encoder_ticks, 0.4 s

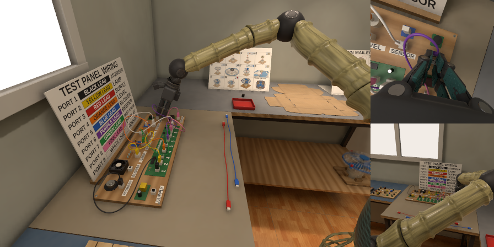R joints 135 51 28 92 -71 -48 23, 853 -478 40, 38 2 -93, 4 -100 0, 11. Torso joints 458. Camera 599 305 462, 15 -85 -51, -98 -17 0
3589,2624,2372,3096,1240,1507,2313,11,458

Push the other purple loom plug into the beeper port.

3578,2625,2383,3087,1249,1488,2302,0,458
